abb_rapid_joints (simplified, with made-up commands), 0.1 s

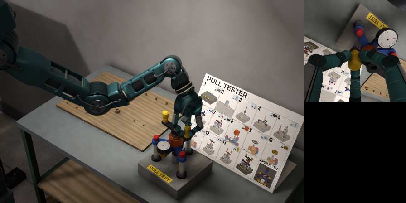R joints 46 46 75 -28 -91 -141, 433 -439 249, 0 -1 -100, 5 100 -1, 17, tips 0 -17 152, 13 8 152, -15 9 152. Torso joints 834. Base. Camera -565 -1063 1271, 63 49 -61, 61 -79 -1
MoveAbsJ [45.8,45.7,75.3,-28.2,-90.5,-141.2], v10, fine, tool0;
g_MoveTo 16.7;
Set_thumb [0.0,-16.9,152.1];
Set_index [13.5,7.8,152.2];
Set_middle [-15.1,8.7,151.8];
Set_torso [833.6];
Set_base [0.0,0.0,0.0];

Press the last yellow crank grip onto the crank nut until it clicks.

MoveAbsJ [45.8,45.6,75.1,-28.2,-90.5,-141.1], v30, fine, tool0;
g_MoveTo 17.2;
Set_thumb [0.0,-17.9,151.4];
Set_index [14.4,8.2,151.6];
Set_middle [-15.0,8.1,151.3];
